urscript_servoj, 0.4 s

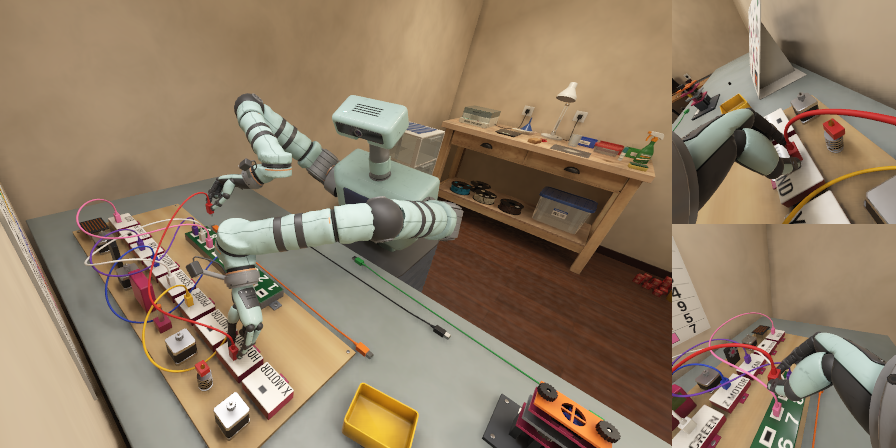R joints 148 66 -107 122 -152 129 -45, 577 -211 167, 71 1 -71, 1 -100 0, 5, tips 13 27 104, 14 50 105, 6 38 53. L joints 131 28 -114 56 -127 112 -68, 724 125 54, 38 3 -93, 3 -100 -2, 8, tips 12 -24 104, 13 -52 106, 6 -38 52. Torso joints 87. Base. Camera 912 465 565, -68 -53 -51, -66 74 12
servoj([2.5833, 1.1482, -1.8732, 2.1213, -2.6565, 2.2567, -0.7854]) # right
rq_move(240) # right
set_thumb([0.013, 0.027, 0.104]) # right
set_index([0.014, 0.050, 0.105]) # right
set_middle([0.006, 0.038, 0.053]) # right
servoj([2.2869, 0.4861, -1.9829, 0.9750, -2.2235, 1.9571, -1.1946]) # left
rq_move(229) # left
set_thumb([0.012, -0.024, 0.104]) # left
set_index([0.013, -0.052, 0.106]) # left
set_middle([0.006, -0.038, 0.052]) # left
set_torso([0.087])
set_base([0.000, 0.000, 0.0000])

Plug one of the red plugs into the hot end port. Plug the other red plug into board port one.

rq_move(255) # right
set_thumb([0.015, 0.041, 0.100]) # right
set_index([0.016, 0.035, 0.099]) # right
set_middle([0.005, 0.037, 0.053]) # right
servoj([2.2870, 0.4852, -1.9842, 0.9751, -2.2238, 1.9582, -1.1952]) # left
rq_move(197) # left
set_thumb([0.013, -0.017, 0.104]) # left
set_index([0.013, -0.061, 0.105]) # left
set_middle([0.006, -0.036, 0.058]) # left
set_base([0.000, 0.000, 0.0001])
